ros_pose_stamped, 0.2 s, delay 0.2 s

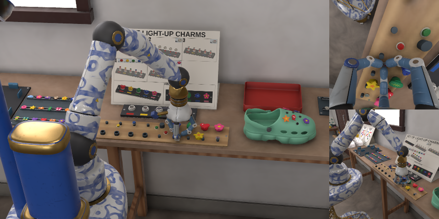R 425 -246 0, 0 2 -100, 100 -10 0, 10, tips 0 -12 132, 12 6 133, -12 6 132. Base. Camera -1129 -495 1236, 80 15 -58, 16 -99 -4
pose: {position: {x: 0.4245, y: -0.2457, z: 0.0000}, orientation: {x: -0.741, y: -0.671, z: -0.005, w: 0.006}}
gripper: {position: 0.0102}
thumb: {thumb_x: 0.0000, thumb_y: -0.0124, thumb_z: 0.1321}
index: {index_x: 0.0118, index_y: 0.0060, index_z: 0.1325}
middle: {middle_x: -0.0121, middle_y: 0.0064, middle_z: 0.1323}
base: {forward: 0.0000, left: 0.0000, turn_left: 0.000}

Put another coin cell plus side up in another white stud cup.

pose: {position: {x: 0.4393, y: -0.2409, z: 0.0378}, orientation: {x: -0.741, y: -0.671, z: -0.005, w: 0.006}}
gripper: {position: 0.0000}
thumb: {thumb_x: 0.0000, thumb_y: -0.0095, thumb_z: 0.1304}
index: {index_x: 0.0067, index_y: 0.0048, index_z: 0.1294}
middle: {middle_x: -0.0073, middle_y: 0.0047, middle_z: 0.1300}
